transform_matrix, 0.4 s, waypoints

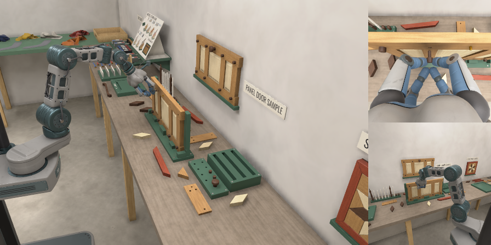R 653 310 226, 57 5 -82, -51 -76 -40, 11, tips 0 -19 157, 20 0 157, 0 12 153, -13 0 153. Base. Camera 390 -1197 888, 26 84 -49, 96 -28 2
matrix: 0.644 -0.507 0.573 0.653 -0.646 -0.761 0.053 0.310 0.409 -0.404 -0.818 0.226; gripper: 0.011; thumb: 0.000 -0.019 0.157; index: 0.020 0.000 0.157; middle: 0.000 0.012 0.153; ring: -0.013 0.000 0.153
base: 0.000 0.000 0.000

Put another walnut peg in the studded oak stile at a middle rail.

matrix: 0.599 -0.558 0.574 0.660 -0.689 -0.725 0.014 0.312 0.408 -0.404 -0.818 0.224; gripper: 0.001; thumb: 0.000 -0.013 0.154; index: 0.010 0.001 0.152; middle: 0.000 0.011 0.153; ring: -0.012 0.000 0.153
